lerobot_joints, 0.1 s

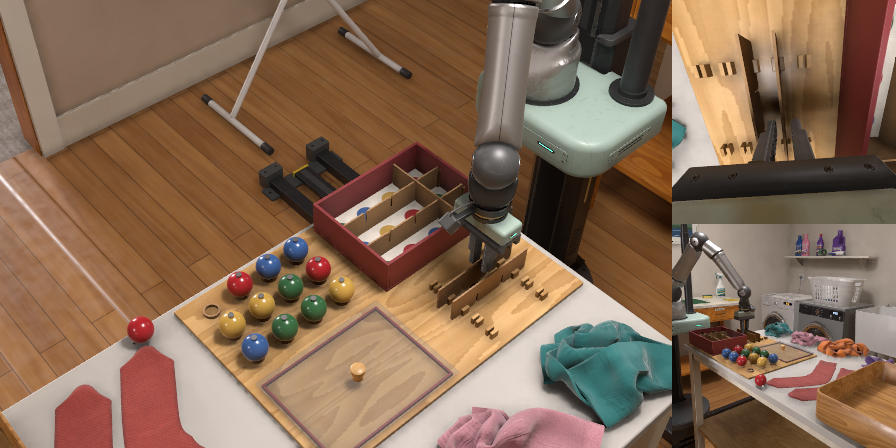R joints -19 34 13 110 -12 38 40, 463 243 58, 0 0 -100, 0 -100 0, 18. Torso joints 503. Base. Camera 1362 920 1275, -45 -53 -72, -76 65 -1
{"j1.pos": -19.4, "j2.pos": 34.5, "j3.pos": 13.2, "j4.pos": 109.6, "j5.pos": -12.4, "j6.pos": 37.5, "j7.pos": 40.2, "grip.pos": 16, "t1.pos": 502.6, "forward.pos": 0.0, "left.pos": 0.0, "turn_left.pos": 0.0}

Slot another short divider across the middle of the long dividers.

{"j1.pos": -19.6, "j2.pos": 35.1, "j3.pos": 13.0, "j4.pos": 109.7, "j5.pos": -12.6, "j6.pos": 36.6, "j7.pos": 40.4, "grip.pos": 16, "t1.pos": 502.6, "forward.pos": 0.0, "left.pos": 0.0, "turn_left.pos": 0.0}
